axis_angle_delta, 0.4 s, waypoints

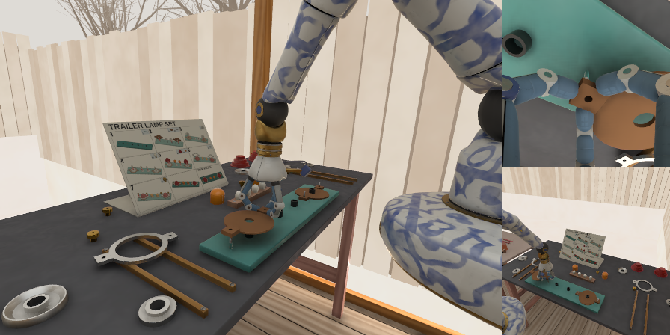R 487 56 53, 1 1 -100, 1 100 1, 22, tips 0 -17 130, 18 8 131, -18 8 131. Base. Camera 180 597 319, 53 -81 -23, -83 -55 3

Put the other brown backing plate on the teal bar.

position: -0.1 -0.1 -0.4; rotation: -0.57 0.69 -0.44 1.1; gripper: 0.7; thumb: 0.0 0.7 -0.4; index: -1.9 -0.8 -1.4; middle: 2.0 -0.6 -1.3
